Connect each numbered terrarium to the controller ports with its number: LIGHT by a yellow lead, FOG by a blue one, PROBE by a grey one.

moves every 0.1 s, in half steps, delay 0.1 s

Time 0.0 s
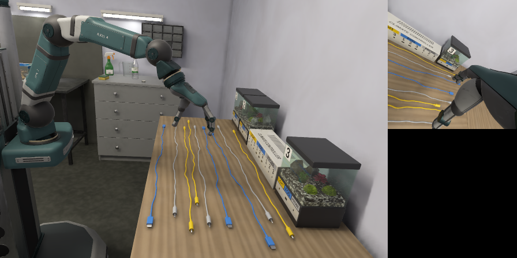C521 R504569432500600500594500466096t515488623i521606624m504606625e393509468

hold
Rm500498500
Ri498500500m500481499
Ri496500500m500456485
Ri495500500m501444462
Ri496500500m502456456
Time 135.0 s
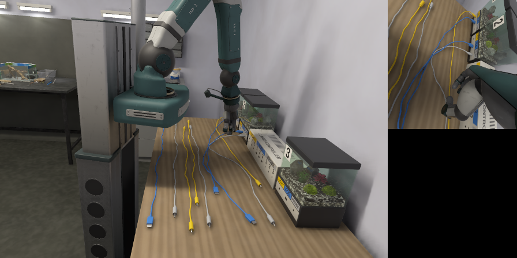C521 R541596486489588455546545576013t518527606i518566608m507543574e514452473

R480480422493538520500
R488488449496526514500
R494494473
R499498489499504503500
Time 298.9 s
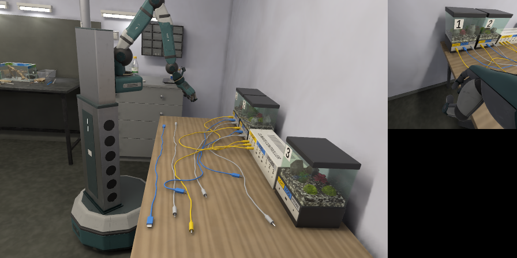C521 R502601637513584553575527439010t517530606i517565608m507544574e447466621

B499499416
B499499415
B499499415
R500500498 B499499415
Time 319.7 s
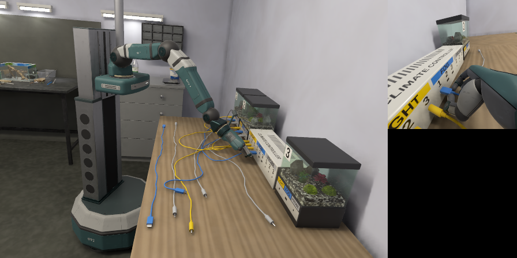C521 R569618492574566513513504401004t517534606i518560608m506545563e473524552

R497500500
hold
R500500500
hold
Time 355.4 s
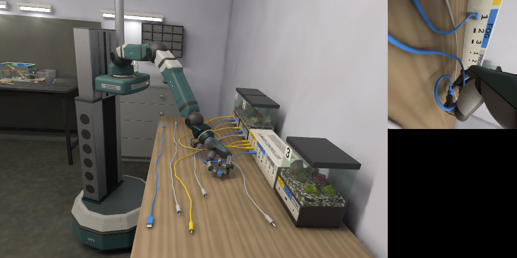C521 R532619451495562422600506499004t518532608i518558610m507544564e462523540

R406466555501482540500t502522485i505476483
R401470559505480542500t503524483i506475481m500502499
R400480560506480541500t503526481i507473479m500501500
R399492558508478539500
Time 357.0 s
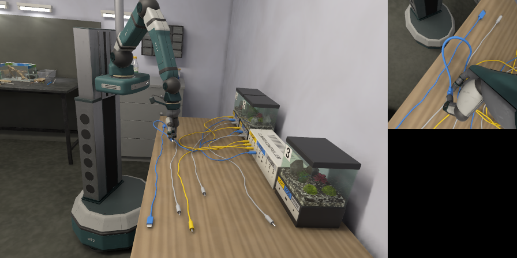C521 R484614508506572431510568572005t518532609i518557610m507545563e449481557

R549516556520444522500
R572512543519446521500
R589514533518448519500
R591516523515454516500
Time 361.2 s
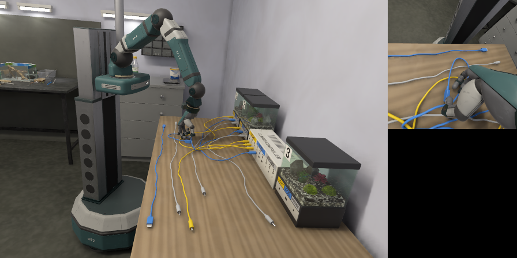C521 R502620526527589463441546566016t517526608i517568607m507544572e463491561

R500472503492526496500
R501484504488542494500i500499500
R499496506485554491500
R499502506486558488500
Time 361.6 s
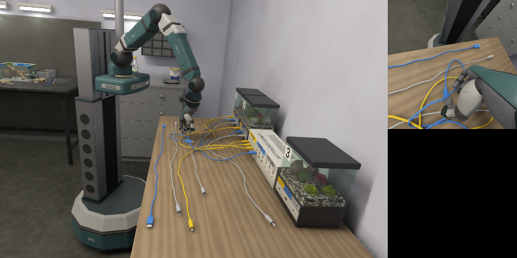C521 R502614527521586453455551573016t517525607i517569607m507543574e461486564

R499502506487560487500
R501502504489560486500
R500502503492562486500
R500500503493562485500
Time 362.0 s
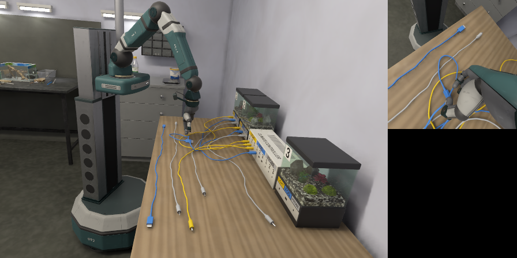C521 R501614527505579439495561579016t517525607i517568607m507543574e460484566

R501500502494562482500
R501500502495560481500
R500500503498560481500
R498502501500560480500
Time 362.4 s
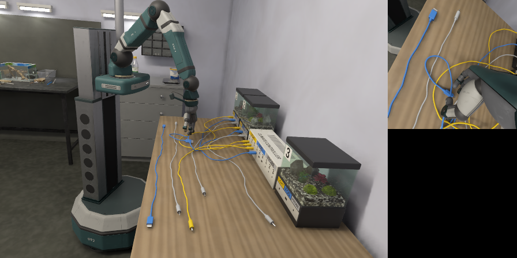C521 R501614528487577438538562569016t517525607i517568607m507543574e459482567

R500502500501560479500
R500502500503560478500
R500502500503560478500
R497504500504560476500
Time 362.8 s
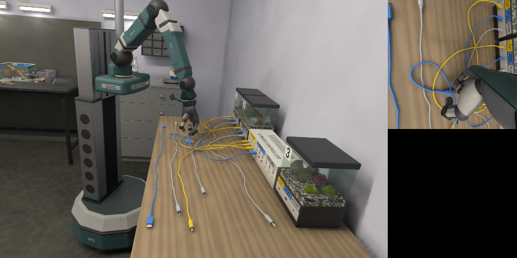C521 R500615528473581448573553544015t517525607i517568607m507543574e457481566

R497504500506558475500
R497502500508558474500
R496500498508558474500
R496500498509556473500
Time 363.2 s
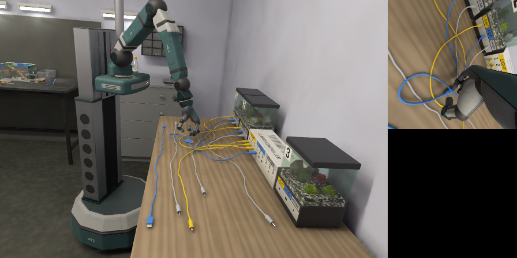C521 R499616528469588465593537509015t517525607i517568607m507543574e456480566

R496500498511556471500
R494500499510556470500
R492502499511554469500
R492502499513554467500
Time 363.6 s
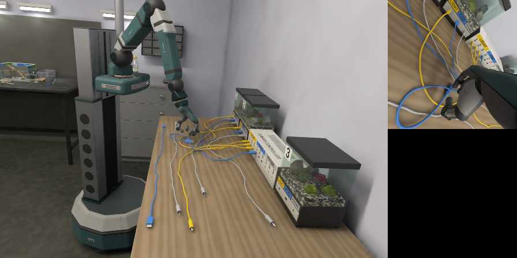C521 R498616529477596484594517471015t517525607i517568607m507543574e454479565

R492502499514554466500
R492502499514552466500
R490502497516550465500
R489502499517550464500
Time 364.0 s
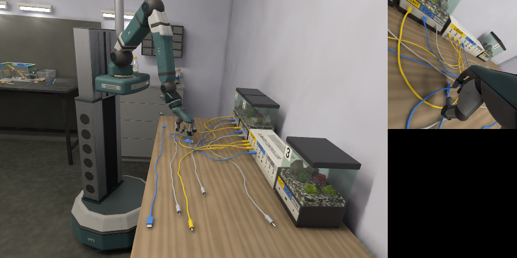C521 R498616529498600499578501437015t517525607i517568607m507543574e453480563

R490504500517548464500
R490506500518546461500
R490506500519546460500
R488504501519544460500
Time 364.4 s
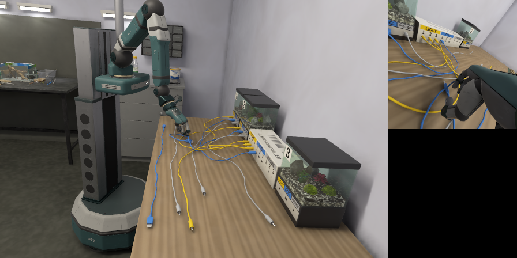C521 R497617530527596507549493413015t517525607i517568607m507543574e453483559

R490504503519542460500
R491506502518538461500
R493506501515528471500
R496504501508516481500
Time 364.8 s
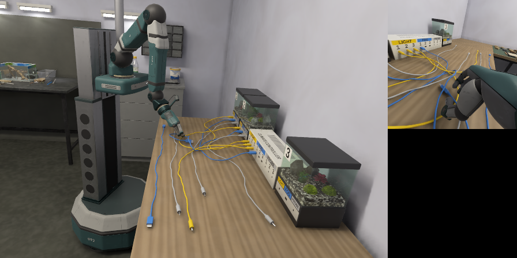C521 R496617530556582508519497402015t517525607i517568607m507543574e456489555

R497502500504508489500
hold
hold
hold
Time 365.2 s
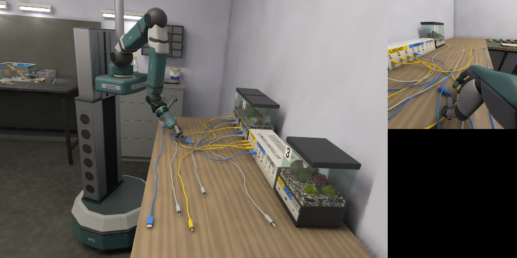C521 R496618530564576507510500401015t517525607i517568607m507543574e457492554

R501504494500500500500
R503508488500502500500
R505512484
R508516481500502500500
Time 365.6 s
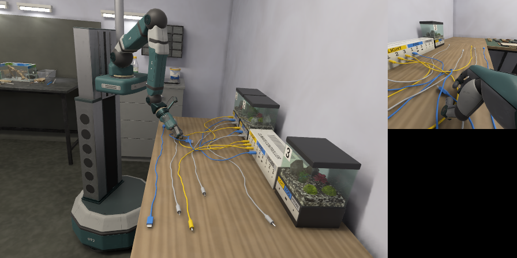C521 R496619528564576506510500400015t517525607i517568607m507543574e458492553

R510522487
R514524495500498500500
R516520501
R518514501500496500500
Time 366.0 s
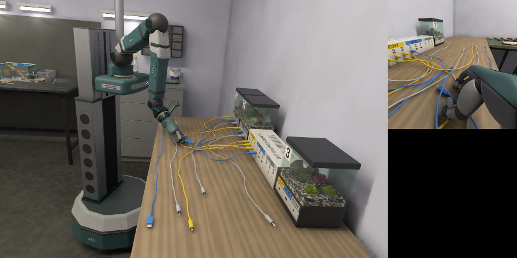C521 R499623526564576506510500400015t517525607i517568607m507543574e459497551

R514510502
R510506500
hold
hold
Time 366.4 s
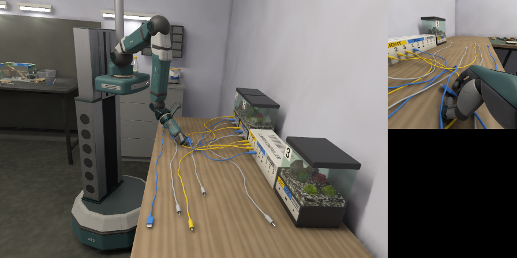C521 R501625526564576507511500401015t517525606i517568607m507543574e461499551

Rm499501500
hold
hold
R504500502500498500500m500500501
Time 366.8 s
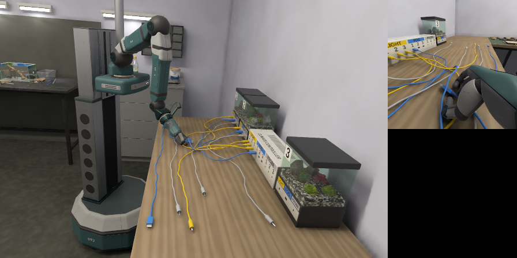C521 R501625526564576507511500401016t517526606i517568607m506544574e461499551

R507500502
hold
hold
hold
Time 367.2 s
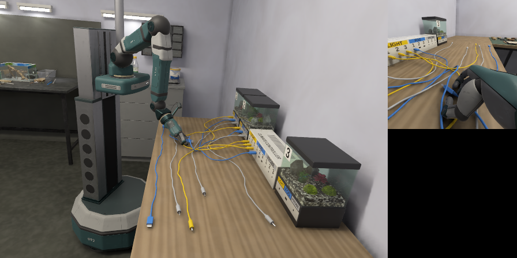C521 R502625526564576508512500401015t517526606i517568607m506543575e461499551

Rt500505500i500495500
hold
hold
Ri500495500
Ri500495500
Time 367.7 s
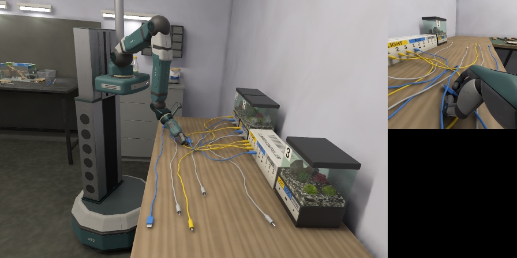C521 R502625526564576508512500401009t517530607i518564608m506543575e461499551

Rt500497500i501495500
Rt500496500i501495500
Ri501495500
Ri500495500
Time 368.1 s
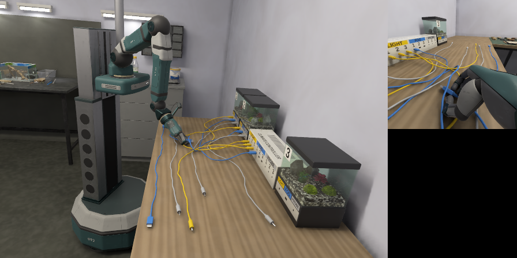C521 R502625526564576508512500401008t517528606i519559608m506543575e461499551

Ri500495500
Ri501495500
Ri501495499
Ri501495499
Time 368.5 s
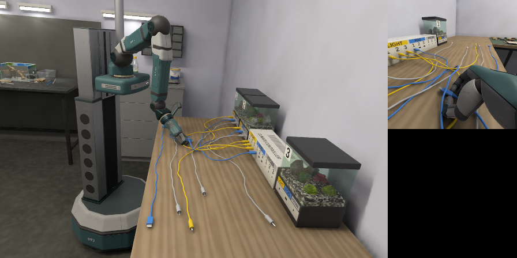C521 R502625526564576508512500401007t517527606i519553608m506543575e461499551

Ri501495499
Rt500506498i500496497m500500499
Rt501516494i502488491m500500497
Rt502525488i504482484
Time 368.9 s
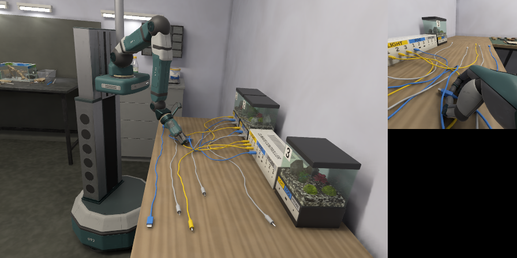C521 R502625526564576508512500401003t517529606i519550607m506544574e461499551

Rt503525486i505478481m500500497
Rt503525484i506477479m500500497
R502502499i506476478m500500497
Rt503525483i506475477m500500497
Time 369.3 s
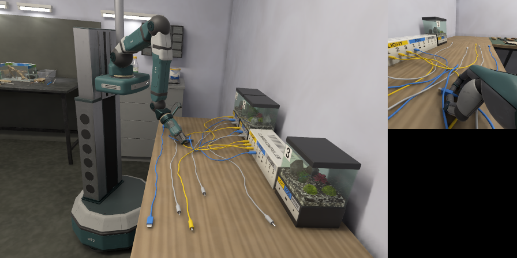C521 R502625527564576508512500401000t518533608i519552609m506544570e461499551

Rt503525482m500500497
hold
R497502500m500500497
R492496499500502500500
R479490496500504500500t503525481m500500497
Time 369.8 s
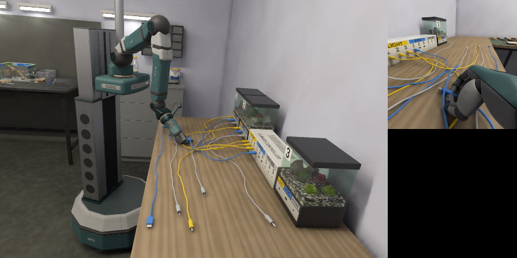C521 R502625527564576508512500401000t518533608i519552610m506544567e461499551

R465484494500506500500
R462478487500510500500
R468470475500510500500t504525481i507474475m500501498
R474470470500510500500
